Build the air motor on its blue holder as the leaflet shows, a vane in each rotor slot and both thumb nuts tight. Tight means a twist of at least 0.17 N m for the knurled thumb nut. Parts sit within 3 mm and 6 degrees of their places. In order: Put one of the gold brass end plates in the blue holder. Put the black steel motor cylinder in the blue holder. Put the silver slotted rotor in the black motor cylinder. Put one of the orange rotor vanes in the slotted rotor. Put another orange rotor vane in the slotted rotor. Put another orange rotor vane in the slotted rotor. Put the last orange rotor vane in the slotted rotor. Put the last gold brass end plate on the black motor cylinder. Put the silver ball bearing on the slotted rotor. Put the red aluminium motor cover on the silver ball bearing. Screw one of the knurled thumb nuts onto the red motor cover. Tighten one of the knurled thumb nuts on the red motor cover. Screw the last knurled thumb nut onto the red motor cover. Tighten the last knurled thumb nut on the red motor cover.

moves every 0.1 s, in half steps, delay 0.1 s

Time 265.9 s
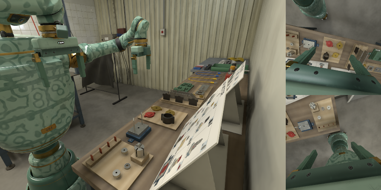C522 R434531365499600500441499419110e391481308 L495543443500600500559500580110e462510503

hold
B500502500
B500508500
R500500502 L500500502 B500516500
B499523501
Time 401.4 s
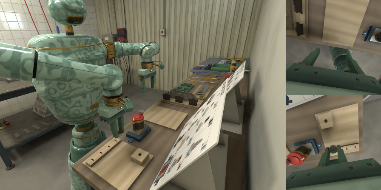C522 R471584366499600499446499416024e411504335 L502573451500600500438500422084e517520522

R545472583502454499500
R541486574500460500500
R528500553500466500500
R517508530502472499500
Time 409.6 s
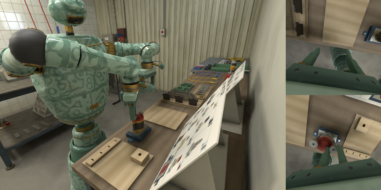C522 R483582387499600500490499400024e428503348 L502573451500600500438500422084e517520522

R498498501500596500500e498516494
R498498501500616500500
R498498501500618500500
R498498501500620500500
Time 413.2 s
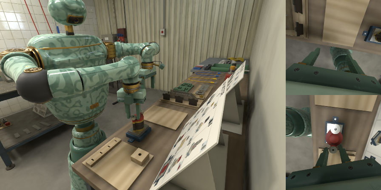C522 R483583388499600500600501493034e426525345 L502573451500600500438500422084e517520522

R498500501500380500500
R500500500500382500500
R500498500500382500500
R498498501500380500500
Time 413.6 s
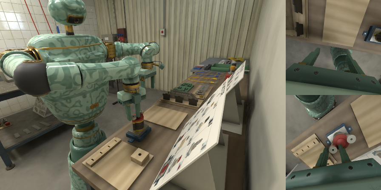C522 R483583387498600500568501574034e426519345 L502573451500600500438500422084e517520522

R498498501500380500500
R500498500502380499500
R500498500502382499500
R497500500500382500500
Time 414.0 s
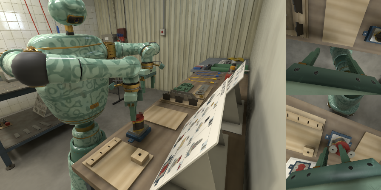C522 R483583387499600500485500599034e427514345 L502573451500600500438500422084e517520522

R498500501500380500500
R500498500500380500500
R500498500500382500500
R500498500500380500500
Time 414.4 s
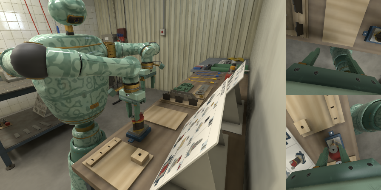C522 R483583387499600499419499559034e427511346 L502573451500600500438500422084e517520522

R498498501500380500500e502490503
R498498501500380500500
R500500500501380502500
R500500500501382502500
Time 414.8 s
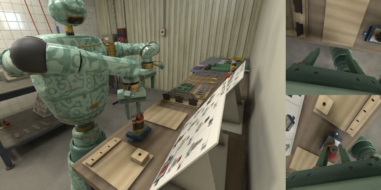C522 R483583387499600499404499473034e428508347 L502573451500600500438500422084e517520522

R500498500500382500500
R498498501500380500500
R498498501500380500500
R500500500500408500481
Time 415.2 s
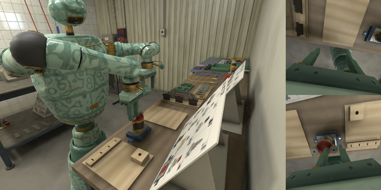C522 R483582387499600499471499404034e428504348 L502573451500600500438500422084e517520522

R500500500500456500500
hold
hold
R498498501500528500500
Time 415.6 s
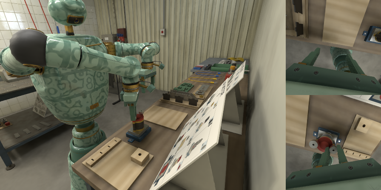C522 R483583387499600499490499400024e428503348 L502573451500600500438500422084e517520522

R498498501500574500500
R498498501500608500500
R498498501500618500500
R498498501500620500500
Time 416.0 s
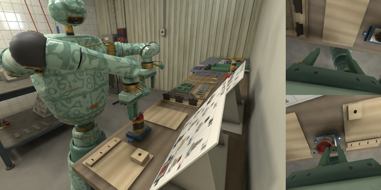C522 R483583387499600499437499422024e428504348 L502573451500600500438500422084e517520522

R500498503500620500500
R500498503500620500500
R500498503500620500500e498522494
R500498503500620500500
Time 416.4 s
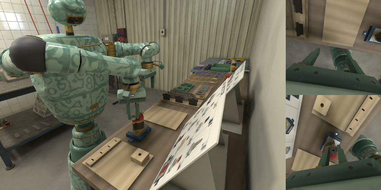C522 R483583387499600499400499501024e428507347 L502573451500600500438500422084e517520522

R500498503500620500500
R500500503500620500500
R502500503500620500500
R501500502500618500500
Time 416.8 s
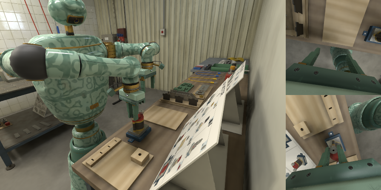C522 R483583387498600499447500585024e427512346 L502573451500600500438500422084e517520522

R501500502499620498500
R501500502499622498500
R501500502500620497500
R501500502499620498500
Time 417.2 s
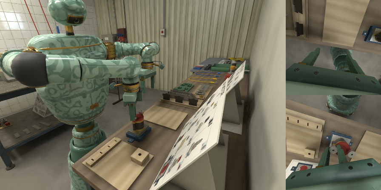C522 R483583387499600500533501594024e427517345 L502573451500600500438500422084e517520522

R503500500500620500500
R502500499500620500500
R502500499500620500500e496534498
R500500500500620500500
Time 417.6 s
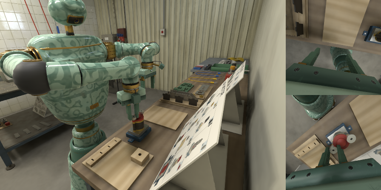C522 R483583388498600500595501533024e426523344 L502573451500600500438500422084e517520522

R500500500500620500500
R499500498500618500500
R499500498500620500500
R499500498500594500500
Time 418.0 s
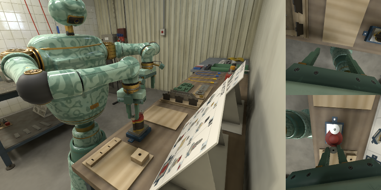C522 R483583388499600500590501457024e426527344 L502573451500600500438500422084e517520522

R499500498500546500500
hold
hold
R499500498500500500510
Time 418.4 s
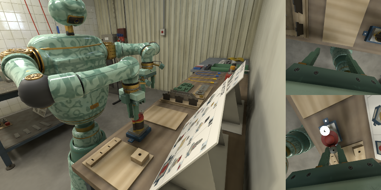C522 R483583388499600500572501431024e425530345 L502573451500600500438500422084e517520522

hold
hold
R498498501
R498498501500490500500
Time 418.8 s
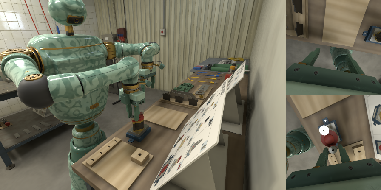C522 R483583387499600500572501430034e425530345 L502573451500600500438500422084e517520522

R498498501500450500500
R498500501500406500500
R498500501500384500500
R500498500500380500500
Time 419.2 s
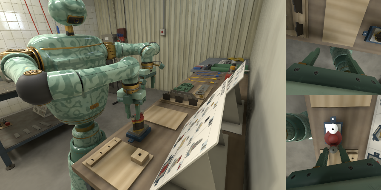C522 R483583388499600500598501482034e426526344 L502573451500600500438500422084e517520522

R500498500500380500500
R498498501500380500500
R498498501502380499500
R498498501502380499500
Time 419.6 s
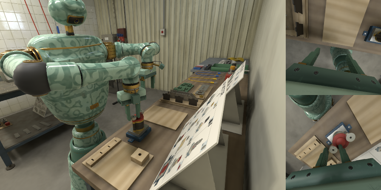C522 R483583388499600500575501566034e426520344 L502573451500600500438500422084e517520522

R500500500500380500500
R500500500500380500500
R498498501500382500500
R498498501500380500500
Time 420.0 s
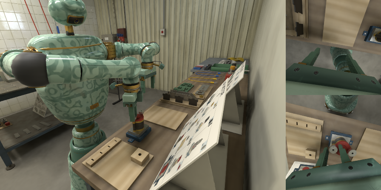C522 R483583387498600499496500600034e427514345 L502573451500600500438500422084e517520522

R497498500500380500500
R499498498502382499500e497488500
R500500500502382499500
R500500500500382500500
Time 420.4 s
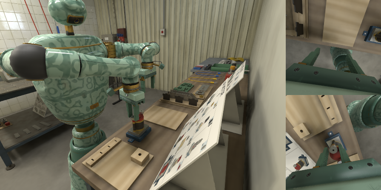C522 R483583387499600500426499568034e427511346 L502573451500600500438500422084e517520522

R500498500500380500500
R500498500500380500500
R500498500500380500500
R498500501500380500500
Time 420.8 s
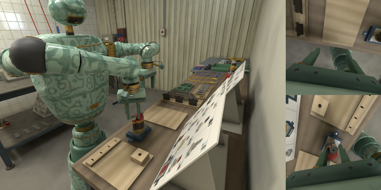C522 R483583387499600499404499474034e428507347 L502573451500600500438500422084e517520522

R498498501500382500500
R498500501500380500500
R500500500500380500500
R500498500500388500481
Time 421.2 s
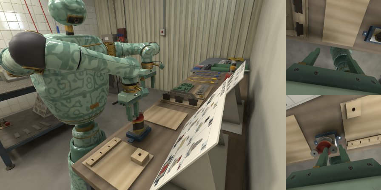C522 R483583387500600500450500413034e428504348 L502573451500600500438500422084e517520522

R498498501500432500500
R498498501500476500500
hold
R500500500498508501500
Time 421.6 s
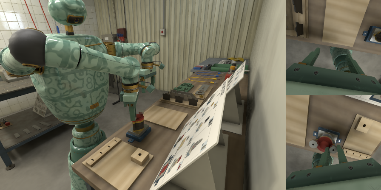C522 R483583387500600500490500400024e428503348 L502573451500600500438500422084e517520522

R500500500498550501500
R498500501500594500500
R498500501500616500500
R498500501500620500500
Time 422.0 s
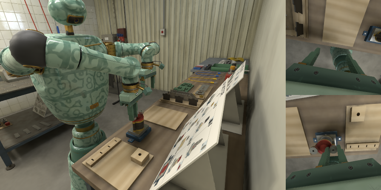C522 R483583387499600499446499416024e428504348 L502573451500600500438500422084e517520522

R498500501500620500500e497520492
R498500501500620500500
R498500501500618500500
R498500501500620500500
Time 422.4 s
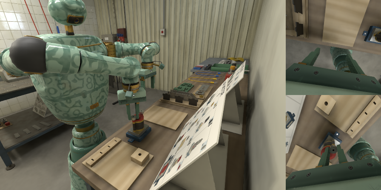C522 R483583387499600499401499489024e428507347 L502573451500600500438500422084e517520522

R498500501500620500500
R498500501500618500500
R498500501500620500500
R498500501500620500500
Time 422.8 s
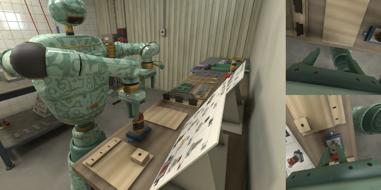C522 R483583387499600500438499579024e427511346 L502573451500600500438500422084e517520522

R498500501500620500500
R498500501500620500500
R498500501500620500500
R498500501500620500500
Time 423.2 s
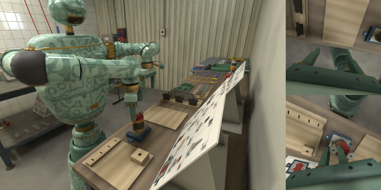C522 R483583387499600500523500597024e427516345 L502573451500600500438500422084e517520522

R498500501500620500500e498530497
R498500501500620500500
R498500501500620500500
R498500501500620500500
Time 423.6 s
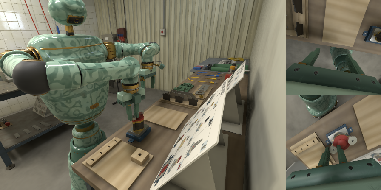C522 R483583388499600500585501553024e426520344 L502574451500600500438500422084e517520522

R498500501500620500500
R498500501500620500500
R498500501500620500500
R498500501502610499500
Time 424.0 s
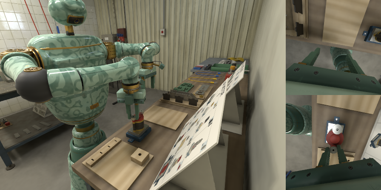C522 R483583388499600499594501467024e426526344 L502573451500600500438500422084e517520522

R498500501502570499500
R498500501500526500500
hold
hold
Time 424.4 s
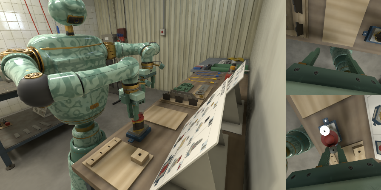C522 R483583388499600500572500431024e425530345 L502573451500600500438500422084e517520522

R498500501500500500510
hold
hold
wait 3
R500498500500490500500
